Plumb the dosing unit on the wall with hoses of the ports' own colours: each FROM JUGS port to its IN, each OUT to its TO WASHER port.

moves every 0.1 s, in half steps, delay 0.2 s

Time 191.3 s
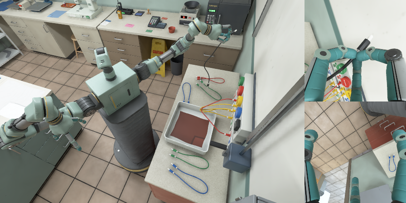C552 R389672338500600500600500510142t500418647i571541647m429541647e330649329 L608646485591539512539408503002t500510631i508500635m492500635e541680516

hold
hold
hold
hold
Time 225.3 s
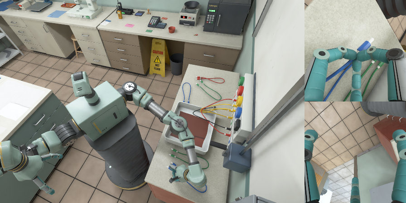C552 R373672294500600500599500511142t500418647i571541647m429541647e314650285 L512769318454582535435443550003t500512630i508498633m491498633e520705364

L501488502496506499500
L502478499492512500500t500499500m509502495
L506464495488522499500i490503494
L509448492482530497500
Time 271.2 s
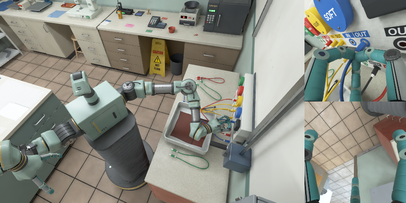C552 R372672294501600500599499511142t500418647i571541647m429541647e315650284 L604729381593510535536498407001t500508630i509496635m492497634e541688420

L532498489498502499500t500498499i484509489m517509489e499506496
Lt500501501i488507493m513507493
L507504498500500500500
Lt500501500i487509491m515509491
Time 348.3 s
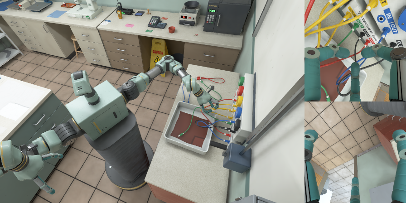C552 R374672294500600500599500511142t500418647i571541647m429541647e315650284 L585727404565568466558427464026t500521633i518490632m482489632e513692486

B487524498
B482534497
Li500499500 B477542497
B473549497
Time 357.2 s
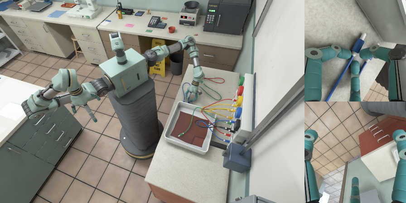C552 R401672375500600500600500507142t500418647i571541647m429541647e342650367 L556780463466582454452443434018t500517633i515491633m485491633e558693547

L498496501
hold
hold
Li501499500
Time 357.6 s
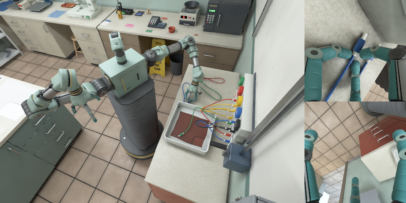C552 R400672375500600500600500507142t500418647i571541647m429541647e342650367 L556780463467582454453443433018t500517633i515492633m485492632e558693547

Lm500499500
L498498501500492500500t500495500i496502500m505502500
L498502501500468500500
L498504501500450500500t500500499m504503500
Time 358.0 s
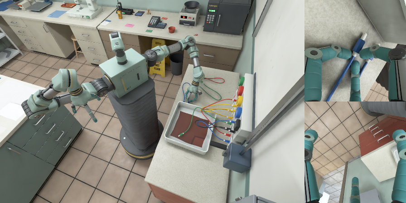C552 R401672375500600500600500507142t500418647i571541647m429541647e342650367 L556780463466582454452443433018t500517633i515492632m485492633e558693547

L499506502500454500500t500502500i496502500m504503500
L499506502t500501500i496502500m504503500
L502506501t500501501i500499500m505502500
L500506500i501499500m505503500
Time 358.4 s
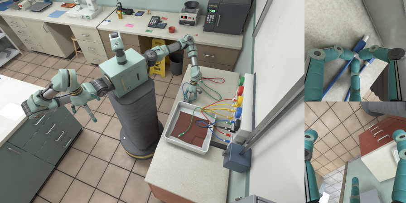C552 R400672375500600500600500507142t500418647i571541647m429541647e342650367 L556780463476582448466443425011t500516632i511494633m490494633e557692550

Lm503502499
Lt500497499i495502497m504502496
L498502499500500500500t500496499i493502497m504502496
L499496502i493502497
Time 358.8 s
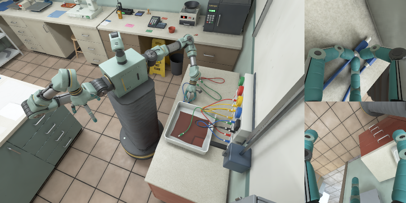C552 R400672375500600500600500507142t500418647i571541647m429541647e342650367 L556780463479582447470443424010t500518632i512495633m493496634e556692551

L499484502496500501500
L498472501488500505500m505502496
L498456501476500510500t500498500i493502497m506502496
L497448503466500515500m507502496
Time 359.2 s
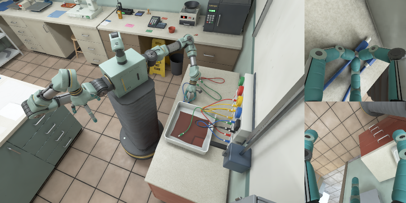C552 R401672375500600500600500507142t500418647i571541647m429541647e342650367 L556780463479582446470442424006t500514631i510496632m492497633e556692551

L499450504462500516500
L499456502463500514500t500499500i493502496
Re502500499 L502460501463500512500m508502496e484508520
Re502500499 L504466501470500510500t500499500e481520522
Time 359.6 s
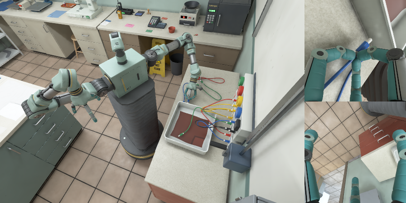C552 R401672375500600500600500507142t500418647i571541647m429541647e342650367 L556774463474573437473432432005t500513631i509497633m492498633e553690555

L503472503474498509500e476530524
L500478500479500508500t500499500e475538522
L494486498486500506500e481540515
L495490496491502504500
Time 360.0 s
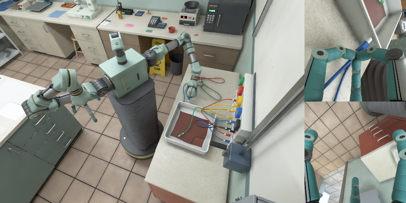C552 R401672375500600500600500507142t500418647i571541647m429541647e342650367 L556768462470559425478419445004t500512631i509497633m493498633e550692559

hold
hold
hold
hold
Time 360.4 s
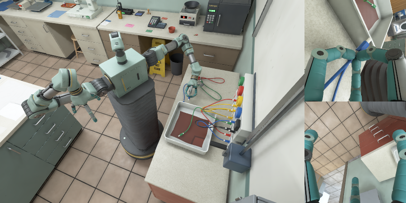C552 R401672375500600500600500507142t500418647i571541647m429541647e342650367 L556766462468551420481414452003t500511631i510497633m493498633e547697561

L496492499499502498500
L495488496496508493500
L494480492492516485500
L491474489490524478500e512492489
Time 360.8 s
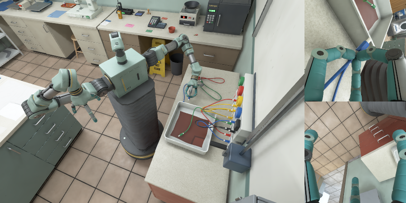C552 R401672375500600500600500507142t500418647i571541647m429541647e342650367 L556766462468551420480414453003t500511631i510497633m493498633e547697561

L490466485484532468500e517484484
L487458482482542461500e520478481
L484450477476552453500e523478478
L483442474474560447500e523480478
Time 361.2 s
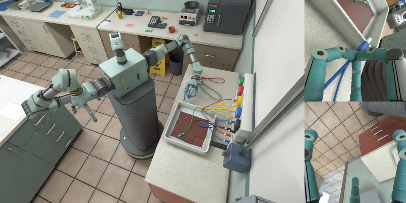C552 R401672375500600500600500507142t500418647i571541647m429541647e342650367 L555762460464551422464415462003t500511630i510497633m493498633e548696560

L480440475469564441500
L480438477468568439500
L481440480468570439500
L484442483468570439500
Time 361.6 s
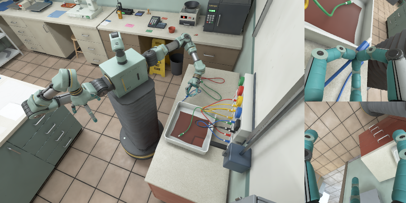C552 R401672375500600500600500507142t500418647i571541647m429541647e342650367 L552753456454552428432427491003t500511630i510497633m493498633e552693557

L487444486469570437500
L488446490470570437500
L490448493470572437500
L491450495470572437500
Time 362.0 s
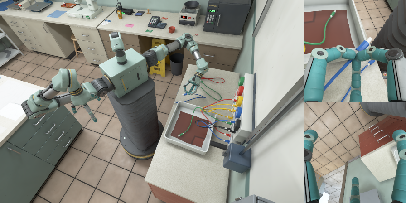C552 R401672375500600500600500507142t500418647i571541647m429541647e342650367 L550745453447558438416457532003t500511630i510497633m493498633e554691553

L497452497470572437500
L501452498472572438500
L504452499474572438500
L506452500476574439500i492502496
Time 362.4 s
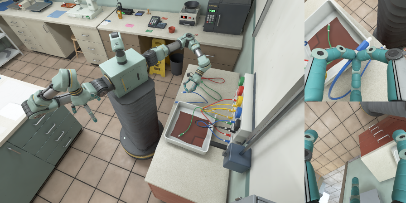C552 R401672375500600500600500507142t500418647i571541647m429541647e342650367 L549737453447568449427494568003t500511630i510497633m493498633e557688549

L510452501477574437500
L514452502479574437500m508502495
L518450503481574438500t500499500
L520450504483576439500
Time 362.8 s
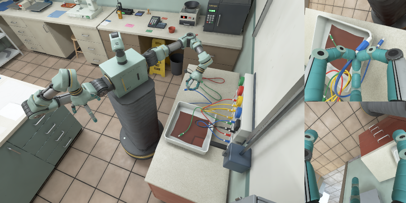C552 R401672375500600500600500507142t500418647i571541647m429541647e342650367 L550731453452577459458521588003t500511630i509497633m492498634e560685545

L522448502485576437500i491502495m509502494e512466472
L527446502488576436500i492502495m509502495e510460472
L529440502490576435500e509462476
L530438503494574436500e508462471
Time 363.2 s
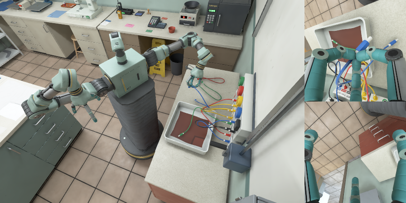C552 R401672375500600500600500507142t500418647i571541647m429541647e342650367 L554724453466588468507537593003t500511630i509497633m492499634e562681541

L533432501496574434500
L535428500498574435500
L537422501503574434500
L535418500505572433500t500499500i491502495m509502494
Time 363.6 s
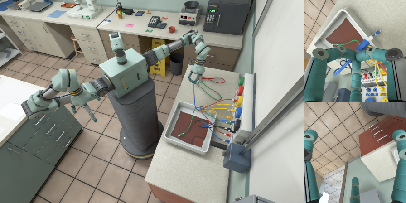C552 R401672375500600500600500507142t500418647i571541647m429541647e342650367 L561713454490596474561526575003t500511630i509497634m492499634e563675538

L535412500510570432500e500454477
L534406499512568431500e497452480
L534398499515566427500
L531394501519564427500t500499500i491503494
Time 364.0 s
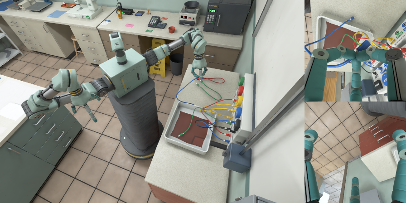C552 R401672375500600500600500507142t500418647i571541647m429541647e342650367 L567701453516596476590496543003t500511630i509497634m493499634e564669534

L529388502521560427500t500498500i490503493m510503493
L524386503523556428500t500497499i489504492m512504492
L520390504524550434500t500496498i488505491m513504490
L515400504522542440500t500496498i486505490m514505490
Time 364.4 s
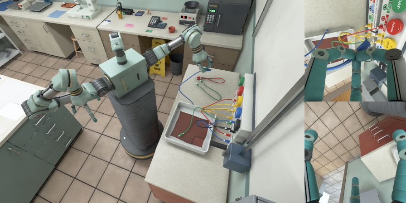C552 R400672375500600500600500507142t500418647i571541647m429541647e342650367 L574684453544586475589456508002t500510630i509497634m493499634e563662531

L511414505519534449500t500495497i485506489m515506488
L507428504517526457500
L505446504511520468500
L503462503509514478500
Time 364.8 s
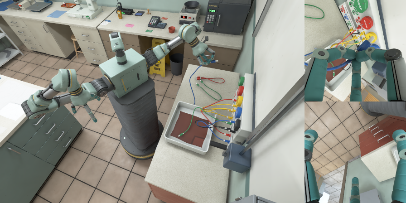C552 R400672375500600500600500507142t500418647i571541647m429541647e342650367 L577669454562573472572432484002t500509630i509498634m493499634e562657529

L501478502
hold
hold
hold
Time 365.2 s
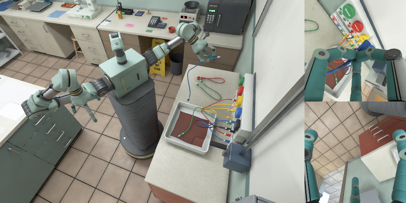C552 R400672375500600500600500507142t500418647i571541647m429541647e342650367 L578662454570564470559424473001t500509630i509498634m492499634e561656529

hold
hold
hold
L499498504
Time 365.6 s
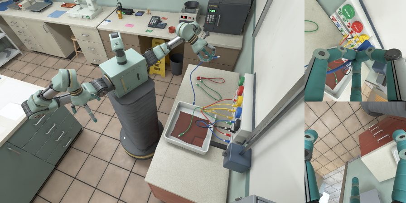C552 R401672375500600500600500507142t500418647i571541647m429541647e342650367 L578662454570564470558423473001t500509630i509498634m492499634e561655529

hold
hold
hold
hold
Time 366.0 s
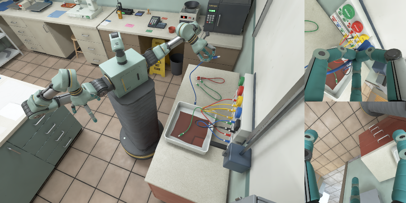C552 R400672375500600500600500507142t500418647i571541647m429541647e342650367 L578662454570564470558423473001t500509630i508498634m492499634e561656529

hold
hold
hold
hold
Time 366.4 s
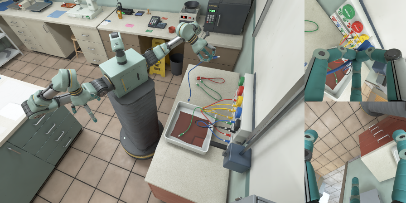C552 R401672375500600500600500507142t500418647i571541647m429541647e342650367 L578662454570564470558423473001t500509630i508498634m492499634e561656529

hold
hold
hold
hold
